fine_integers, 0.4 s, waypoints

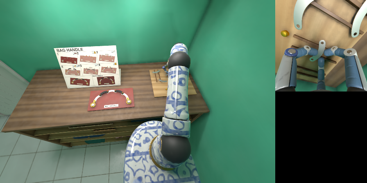R 642 -197 15, 0 0 -100, 100 -10 0, 19, tips 0 -18 133, 14 9 133, -15 9 133. Base. Head -6 56. Camera 11 144 712, 56 -6 -82, -10 -99 0
64180,-19719,1544,-23285,-21069,-91,1891,0,-1825,13262,1386,873,13267,-1523,908,13258,0,0,0,-1010,9699

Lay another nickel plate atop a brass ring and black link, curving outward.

64171,-19715,2169,-23278,-21063,-87,339,0,-1542,13102,1189,676,13034,-1236,727,13084,4,-10,7,-1005,9698
